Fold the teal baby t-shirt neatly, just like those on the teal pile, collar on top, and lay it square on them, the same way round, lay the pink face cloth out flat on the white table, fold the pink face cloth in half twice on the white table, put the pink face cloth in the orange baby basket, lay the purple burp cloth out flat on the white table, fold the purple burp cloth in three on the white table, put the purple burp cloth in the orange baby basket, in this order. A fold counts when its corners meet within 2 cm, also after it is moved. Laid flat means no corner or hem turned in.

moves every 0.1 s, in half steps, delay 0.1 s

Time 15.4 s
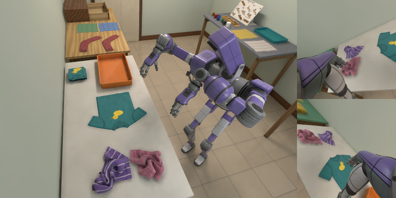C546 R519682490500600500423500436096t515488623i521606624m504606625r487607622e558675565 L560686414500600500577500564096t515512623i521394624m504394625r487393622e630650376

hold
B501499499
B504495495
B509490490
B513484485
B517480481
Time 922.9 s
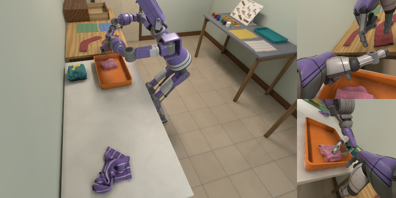C546 R420727665494599488456486411037t513515624i521591625m506543573r490541565e495681729 L413737628495600503590505457009t616482565i521455619m505460564r491466562e479688553

Lt489474510r499497498
Lt485473508
Lt483475506r500499499
Lt482476504
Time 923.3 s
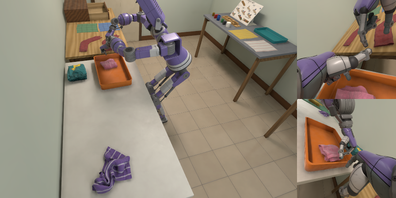C546 R420727665494599488456486411037t513515624i521591625m506543573r490541565e495681729 L413737628495600503590505457000t602449576i521455619m505460564r490463559e479688553

Lt480478502
hold
hold
hold
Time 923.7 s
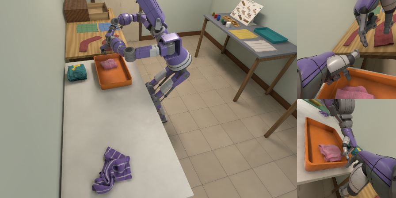C546 R420727665494599488456486411037t513515624i521591625m506543573r490541565e495681729 L413737628495600503590505457000t581425579i521455619m505460564r490462559e479688553

hold
hold
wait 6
Lt523514489
Lt524516487
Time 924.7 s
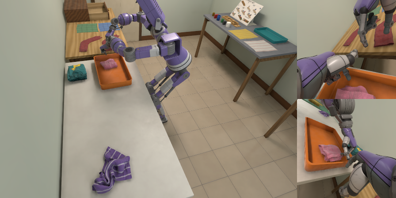C546 R420727665494599488456486411037t513515624i521591625m506543573r490541565e495681729 L413737628495600503590505457000t579424578i521455619m505460564r490462559e479688553

Lt523517485
Lt519520483
Lt518526483
Lt515529483
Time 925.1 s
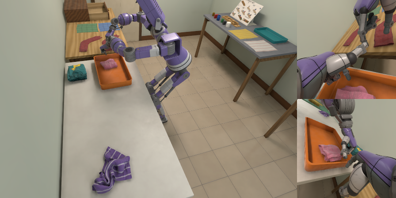C546 R420727665494599488456486411037t513515624i521591625m506543573r490541565e495681729 L413737628495600503590505457000t610447559i521455619m505460564r490462559e479688553

Lt510531484
Lt505532484
Lt501526486
Lt499519490
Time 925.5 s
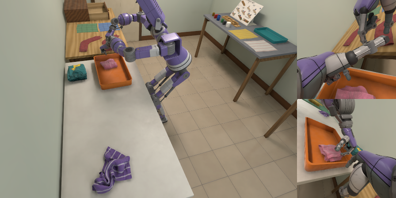C546 R420727665494599488456486411037t513515624i521591625m506543573r490541565e495681729 L413737628495600503590505457012t623485539i521455619m505460564r490462559e479688553

hold
hold
L498502499
L497506501498496499500
L497512501499494497500
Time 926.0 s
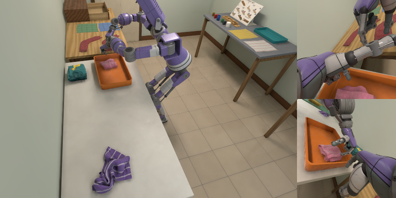C546 R420727665494599488456486411037t513515624i521591625m506543573r490541565e495681729 L413737627495600503590505457025t623497533i521455619m505460564r490462559e479688553

L496516502499494497500
L494520498498492496500
L493522500498490496500
L493522500498490496500
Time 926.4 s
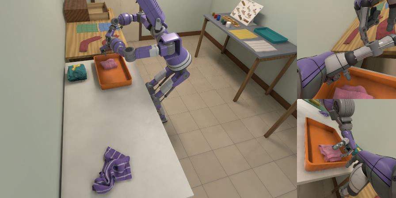C546 R420727665494599488456486411037t513515624i521591625m506543573r490541565e495681729 L412740628497600501592503461025t622497533i521455619m505460564r490462559e479689555

L494518501498492496500
L496512499498494499500
L497508501500496500500
L498504499500498500500
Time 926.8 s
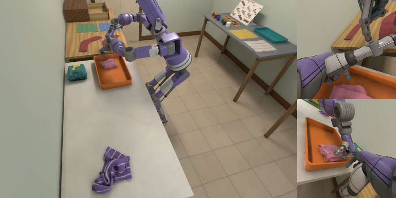C546 R420727665494599488456486411037t513515624i521591625m506543573r490541565e495681729 L411743627500600500594500467025t622497533i521455619m505460564r490462559e479690559

hold
L500500500
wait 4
L500502500
L500506500
L500508500
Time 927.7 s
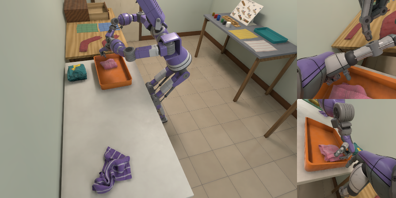C546 R420727665494599488456486411037t513515624i521591625m506543573r490541565e495681729 L410744627500600500595500468025t622497533i521455619m505460564r490462559e479691559

L502510501
L502512501
L502514501
L500512500e499496502
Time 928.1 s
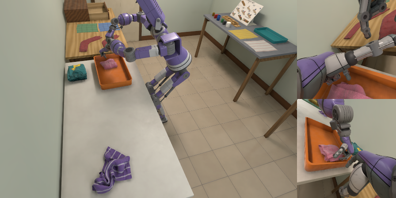C546 R420727665494599488456486411037t513515624i521591625m506543573r490541565e495681729 L411746628500600500595500468025t622497533i521455619m505460564r490462559e479692559

L500512500e499496502
L500510500e501504503
L502514501e501508503
L500512500e501506503
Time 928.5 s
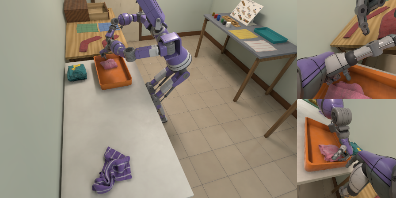C546 R420727665494599488456486411037t513515624i521591625m506543573r490541565e495681729 L411749628500600500595500468025t622497533i521455619m505460564r490462559e479692559

L500512500
L500512500
L500514500
L500512500i499499501
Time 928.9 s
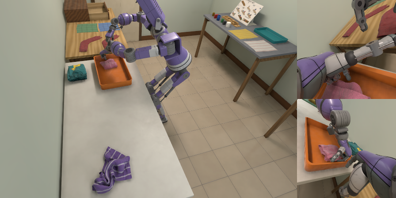C546 R420727665494599488456486411037t513515624i521591625m506543573r490541565e495681729 L411751628500600500595500468025t622497533i521455619m505460564r490462559e479694560

L502510501i499498501
L501510503501498498500
L499508502i500500499
L500504500500500500500i501501499
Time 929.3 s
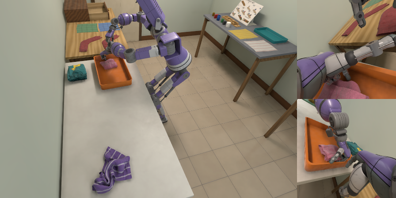C546 R420727665494599488456486411037t513515624i521591625m506543573r490541565e495681729 L411754628500600500595500468025t622497533i520454620m505460564r490462559e480695560

L500500500500500500500i501501499
hold
hold
Li501499501
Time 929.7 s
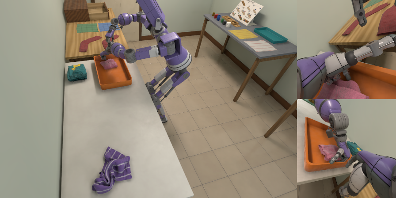C546 R420727665494599488456486411037t513515624i521591625m506543573r490541565e495681729 L411754628500600501595500469025t622497533i521455619m505460564r490462559e480695560

Li500499502
Li500499502
hold
Li499500499
L504500498498502499500
L508500498499506497500i500500499
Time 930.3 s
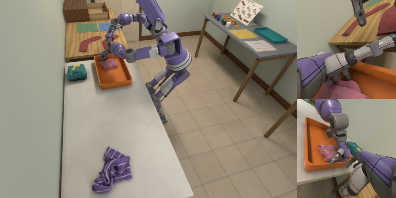C546 R420727665494599488456486411037t513515624i521591625m506543573r490541565e495681729 L411754628501600500595500469025t622497533i520455620m505460564r490462559e480695560

L511500498498508496500
L514500497498510496500
L514498497497512493500
L512498496497512493500
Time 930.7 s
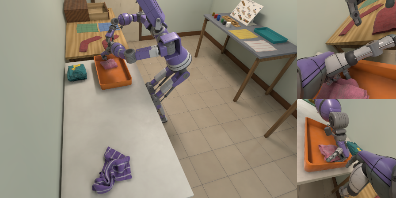C546 R420727665494599488456486411037t513515624i521591625m506543573r490541565e495681729 L414754627503600499593497463025t622497533i521454620m505460564r490462559e480695559

L511498498497514493500
L511500498497514493500
L510500499497512493500
L508500498497510493500
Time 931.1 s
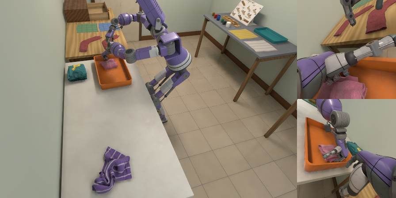C546 R420727665494599488456486411037t513515624i521591625m506543573r490541565e495681729 L416754627508600496588491454025t622497533i521454620m505460564r490462559e480694558

L507498500497510493500
L504498501496508495500
L504498501498506496500
hold
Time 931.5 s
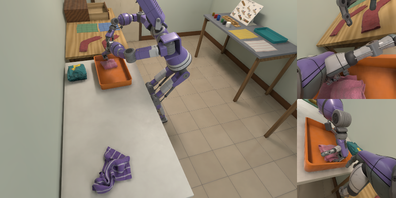C546 R420727665494599488456486411037t513515624i521591625m506543573r490541565e495681729 L417753626511599493585487449025t622497533i521454620m505460564r490462559e479694559

hold
hold
L502502501
L504502501
L507500500
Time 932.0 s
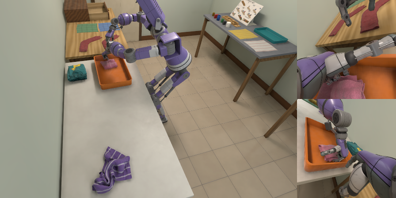C546 R420727665494599488456486411037t513515624i521591625m506543573r490541565e495681729 L418753627512599493584486448025t622497533i521454620m505460564r490462559e479694559

L510500499
L512500500
L512500500
L509500501
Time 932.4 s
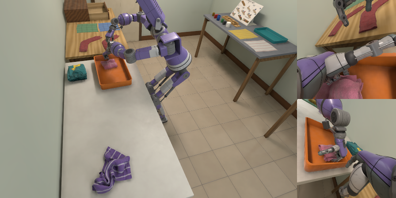C546 R420727665494599488456486411037t513515624i521591625m506543573r490541565e495681729 L420753627512599493584487448025t622497533i521454620m505460564r490462559e480694557

L506500502
hold
hold
hold
L501500503501496503500
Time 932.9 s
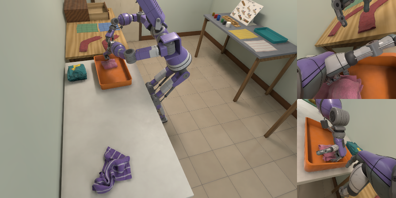C546 R420727665494599488456486411037t513515624i521591625m506543573r490541565e495681729 L421753627512599493585486448025t622497533i521454620m505460564r490462559e480694557

L501500506502494504500
L503502507503492507500
L503502507505490508500
L503502507505490508500e499496494
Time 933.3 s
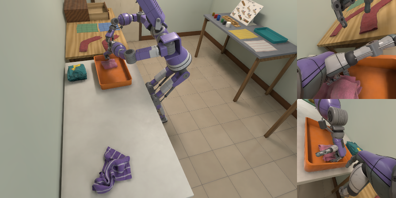C546 R420727665494599488456486411037t513515624i521591625m506543573r490541565e495681729 L421754628509600495587490452025t622497533i521454620m505460564r490462559e480694556

L501502506503492507500
L499500504502494504500
hold
hold
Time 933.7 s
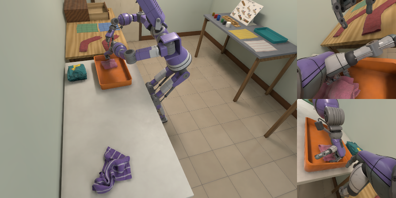C546 R420727665494599488456486411037t513515624i521591625m506543573r490541565e495681729 L421754629505600498590495457025t622497533i521454620m505460564r490462559e480694555

hold
L501498498
L501496498
L503494499499500502500
L506494499
L507496500
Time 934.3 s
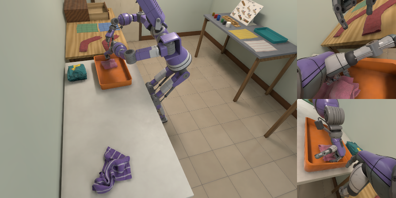C546 R420727665494599488456486411037t513515624i521591625m506543573r490541565e495681729 L422753629505600498590495457026t622498533i521454620m505460564r490462559e480694555

L508498498
L510498499
L512500500
L509500504
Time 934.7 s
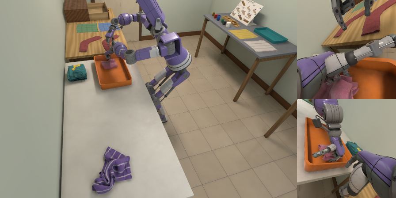C546 R420727665494599488456486411037t513515624i521591625m506543573r490541565e495681729 L423752629504600497590495457026t622498533i521454620m505460564r490462559e480694554

L508500503
hold
hold
hold
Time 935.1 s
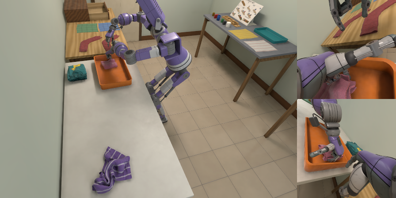C546 R420727665494599488456486411037t513515624i521591625m506543573r490541565e495681729 L425752629504600497590495457026t622498533i521454620m505460564r490462559e480694553

L499500502500498500500
L499500504500494500500
L498502506500490500500
L498502506502486501500
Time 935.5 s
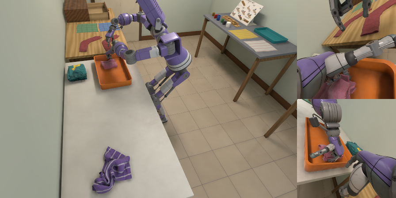C546 R420727665494599488456486411037t513515624i521591625m506543573r490541565e495681729 L425752630504600497591495459026t622498533i521454620m505460564r490462559e480694554

L498500506502484504500
L497500508502482504500
L497498508502480504500
L497494508501480506500
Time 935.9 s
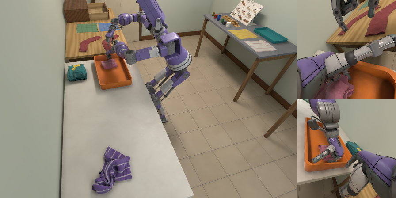C546 R420727665494599488456486411037t513515624i521591625m506543573r490541565e495681729 L424753631503600499595497470026t622498533i521454620m505460564r490462559e480695556

L496484507500480507500
L495476504500482507500
L496468502500482507500
L499462502500484507500
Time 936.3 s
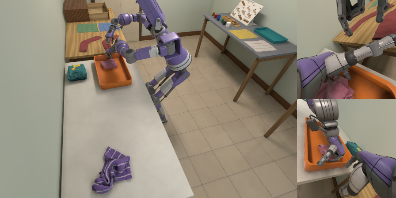C546 R420727665494599488456486411037t513515624i521591625m506543573r490541565e495681729 L423749632498600500599502484026t622498533i521454620m505460564r490462559e480695559

L501452498502484508500e494474501
L503450495500486507500
L504458491500486507500
L505468489500484507500
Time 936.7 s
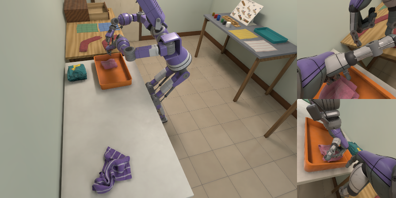C546 R420727665494599488456486411037t513515624i521591625m506543573r490541565e495681729 L423739632492600500600508495026t622498533i521454620m505460564r490462559e479690559

L505476484500484507500
L508482481499484509500
L508488477499484509500
L508492477498486506500
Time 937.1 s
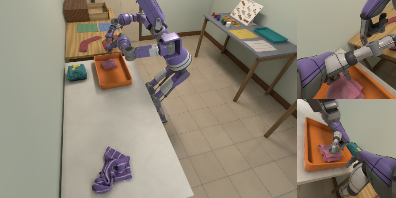C546 R420727665494599488456486411037t513515624i521591625m506543573r490541565e495681729 L425734628486599499599514507026t622498533i521454620m505460564r490462559e479689558

L506496480499488504500
L505500484498492503500
L504502493499496502500
L501500498
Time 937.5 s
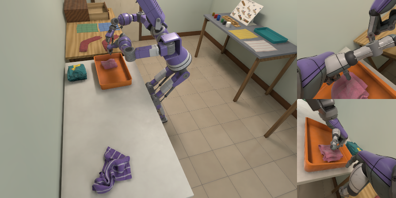C546 R420727665494599488456486411037t513515624i521591625m506543573r490541565e495681729 L426734624483599497598517514026t622498533i521454620m505460564r490462559e479689556

hold
hold
Lt499503509i499505497
Lt498496519i499507495
Lt497488523i499508495
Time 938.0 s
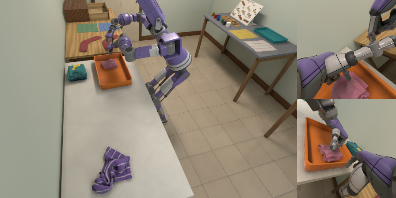C546 R420727665494599488456486411037t513515624i521591625m506543573r490541565e495681729 L426734624483599497598517514023t622497539i520457618m505460564r490462559e479689556

Lt495487521i500505496
Lt493489520i500504496
Lt492494517
Lt489494516i500502497
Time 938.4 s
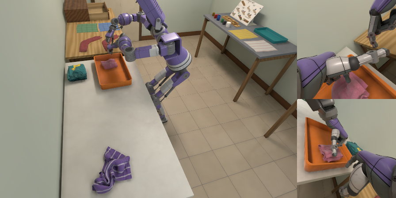C546 R420727665494599488456486411037t513515624i521591625m506543573r490541565e495681729 L426734624483599497598517514007t616484566i520464612m505460564r490462559e479689556

Lt488495515i500502497
Lt489498514i499502497
Lt490502513i499502497
Lt490503512i500501497
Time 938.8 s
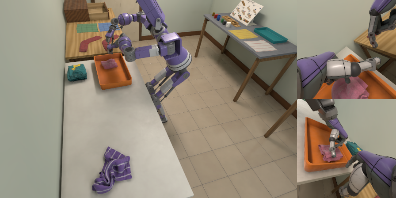C546 R420727665494599488456486411037t513515624i521591625m506543573r490541565e495681729 L426734624483599497598517514001t602479585i519467609m505460564r490462559e479689556

Lt490504511i500501497
Lt489504511i500501497
Lt487495511i500501497
Lt486495510i500501496
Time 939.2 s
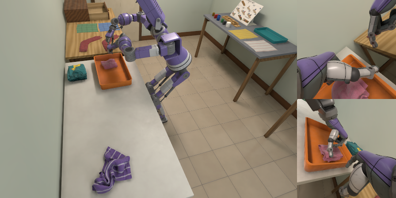C546 R420727665494599488456486411037t513515624i521591625m506543573r490541565e495681729 L426734624483599497598517514005t589484599i519468605m505460564r490462559e479689556

Lt486496509i500501496
Lt486500509i500501496
Lt483502509i500501496
Lt481502509i500501496
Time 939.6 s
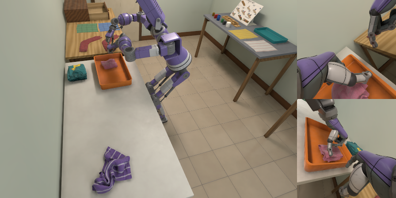C546 R420727665494599488456486411037t513515624i521591625m506543573r490541565e495681729 L426734624483599497598517514001t571480612i519470599m505460564r490462559e479689556

Lt480502508i500501496
Lt480501507i500501496
Lt479500505i500500496
Lt479499503i500500496
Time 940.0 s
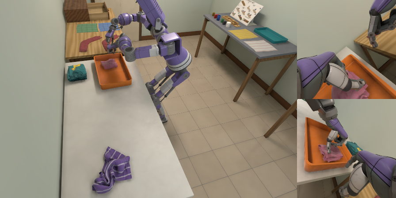C546 R420727665494599488456486411037t513515624i521591625m506543573r490541565e495681729 L426734624483599497598517514002t546482622i519471594m505460564r490462559e479689556

Lt479499502i500500496
Lt480498501i500500496
Re502510501 Li500500496
L504502498i500500496
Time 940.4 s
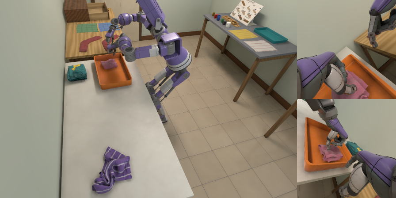C546 R420727665494599488456486411037t513515624i521591625m506543573r490541565e495681729 L426734624483599497598517514001t519481625i519471589m505460564r490462559e479689556

L507506493501500503500i500500496
L510506488498500506500i500499496
L517512485498500506500i500499497
L519512481500500507500i500499497
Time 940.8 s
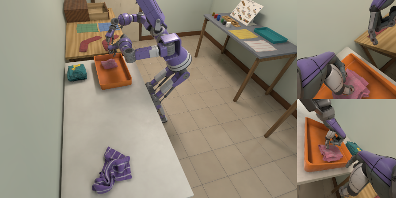C546 R420727665494599488456486411037t513515624i521591625m506543573r490541565e495682729 L427735623481598497597520514000t515480625i519470583m505460564r490462559e479691554

L521516478499500509500i500499496
L522516476499500509500i500499496
L524516478499500509500i500499497
L523514479497500508500i500499497
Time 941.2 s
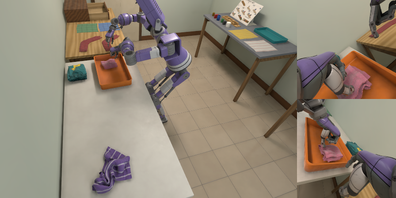C546 R420727665494599488456486411037t513515624i521591625m506543573r490541565e495683729 L432738618475597497596526514001t515480625i519469579m505460564r490462559e480693549

L519512481497500508500i500499497
L513510487i500498497e502500489
L508506491501498503500i500498497
L503502495i500498497
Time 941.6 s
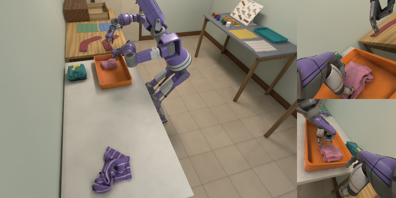C546 R420728665494599488456486411037t513515624i521591625m506543573r490541565e495683729 L435740615470595496594530514002t515480625i519467575m505460564r490462559e482695545

Li500498497
Li501498497
Li501498497
Li501498497
Li500498497
Li500498497
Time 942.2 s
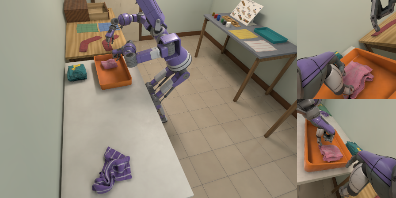C546 R420727665494599488456486411037t513515624i521591625m506543573r490541565e495683729 L435740614470595496594530515004t515480625i520463569m505460564r490462559e482695545

Li500498497
Li500498497
Li500497498
L502502501i500497498
L503504499499500502500
L504506498
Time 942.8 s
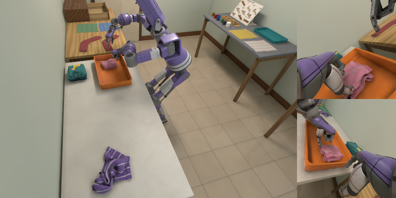C546 R420727665494599488456486411037t513515624i521591625m506543573r490541565e495683729 L435740614470595496594531515006t515480625i520458564m505460564r490462559e482695545

L505510496499502504500
L507514497499502504500
L507518497
L505520496498500503500
